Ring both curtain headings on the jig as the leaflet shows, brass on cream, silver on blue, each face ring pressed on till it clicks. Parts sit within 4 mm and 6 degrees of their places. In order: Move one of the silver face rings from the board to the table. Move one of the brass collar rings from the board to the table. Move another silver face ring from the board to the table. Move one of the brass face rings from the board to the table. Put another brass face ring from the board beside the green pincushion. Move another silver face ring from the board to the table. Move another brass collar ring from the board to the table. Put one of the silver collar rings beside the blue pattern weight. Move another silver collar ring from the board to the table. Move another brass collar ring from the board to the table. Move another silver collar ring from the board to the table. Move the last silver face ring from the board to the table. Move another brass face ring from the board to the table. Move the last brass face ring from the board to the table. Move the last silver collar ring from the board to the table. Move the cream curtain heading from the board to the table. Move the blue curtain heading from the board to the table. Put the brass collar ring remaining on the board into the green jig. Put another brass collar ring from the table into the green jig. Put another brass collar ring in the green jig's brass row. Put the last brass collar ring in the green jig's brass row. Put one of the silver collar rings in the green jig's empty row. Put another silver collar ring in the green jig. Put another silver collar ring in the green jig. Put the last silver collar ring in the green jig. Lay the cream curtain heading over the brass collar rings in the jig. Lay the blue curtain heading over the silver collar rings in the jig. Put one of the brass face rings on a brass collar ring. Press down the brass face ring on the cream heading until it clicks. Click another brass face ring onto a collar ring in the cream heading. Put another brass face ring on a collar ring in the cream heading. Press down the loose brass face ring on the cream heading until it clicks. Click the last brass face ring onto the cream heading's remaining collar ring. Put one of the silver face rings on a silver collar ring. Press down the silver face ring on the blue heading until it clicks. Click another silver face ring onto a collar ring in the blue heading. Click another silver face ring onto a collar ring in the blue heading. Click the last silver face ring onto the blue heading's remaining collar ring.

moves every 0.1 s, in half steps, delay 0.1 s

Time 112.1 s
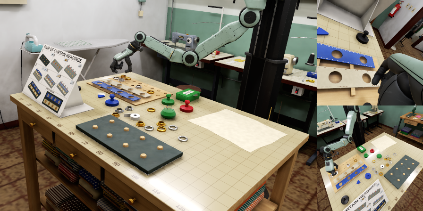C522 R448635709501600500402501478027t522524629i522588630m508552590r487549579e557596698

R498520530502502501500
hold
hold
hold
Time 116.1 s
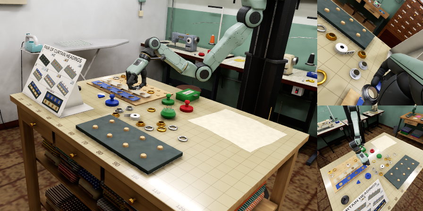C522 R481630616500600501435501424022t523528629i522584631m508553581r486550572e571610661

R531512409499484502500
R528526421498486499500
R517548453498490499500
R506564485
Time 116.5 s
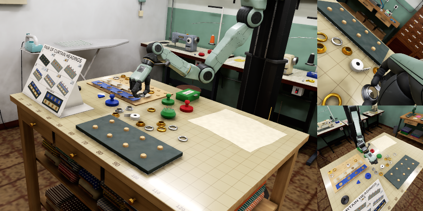C522 R487636600500600501443501418022t523528629i522584631m508553581r486550572e574611655

R500568500t500503499i501496498
R500560503i501495498m500500499r500501499
R500546500t500504499m500501498r500501498
R500534500m500501497r500501497
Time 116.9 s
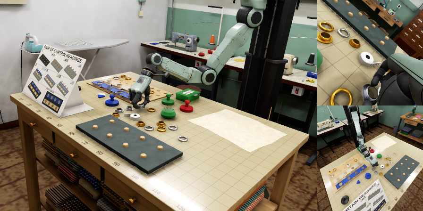C522 R487649600500600500443500418022t523528629i523584631m508553580r486551571e577613656

R502518501t499503499i500496499
Rt499502499i500497499m500500501r500499500
Rm500499502r500499502
Rt500503499
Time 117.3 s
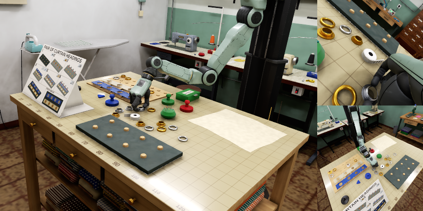C522 R487651600500600500443500418022t522528629i523584630m508553579r486550570e578614656

Rr500500501
Rt500501500i500499500m500501499r500500499
Rt500499500i500501500
R500500500
R500498500t500498500i500502500
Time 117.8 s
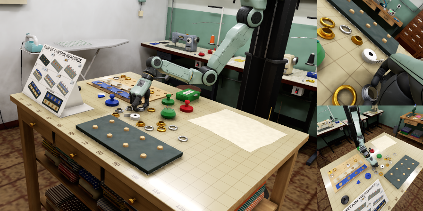C522 R487651600500600500443500418023t522527629i523584630m508554579r486550570e578614657

R498496499
R498490499t500496500i499504500m500499504r500499503
R500460500i499504500m500499506r500499506
R499426504m500500507r500499507
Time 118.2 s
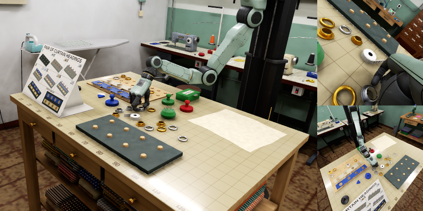C522 R487647599500600500443500418028t522523629i522588630m508553582r486549573e577613656

R492410521500506500500m500500506r500500506
R484416543500514500500m500500504
R472446569501522498500m500499503
R463478592501528498500
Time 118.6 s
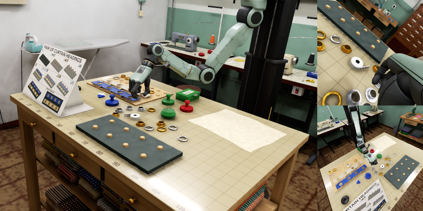C522 R484631606499600500437499422030t522523629i522590630m508553588r486549579e573611658

R460494602500532500500m500500501r500500501
R460498602500532500500
R460500602501532498500
R460500602500532500500
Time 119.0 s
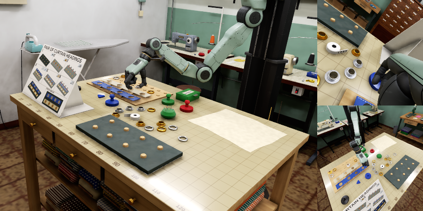C522 R475629629500600500420500440029t522523629i522590630m508552590r486549580e572611666

R460500602502532501500
R462500601502532501500
R462500601502532501500
R462500601502532501500
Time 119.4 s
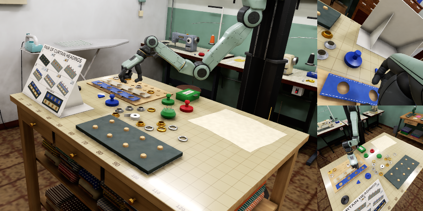C522 R467630652500600499408500461029t522523629i522590630m508552590r486549580e569610674

R460498599502532501500
R460498599502532501500
R460500602500532500500
R460500602502532501500
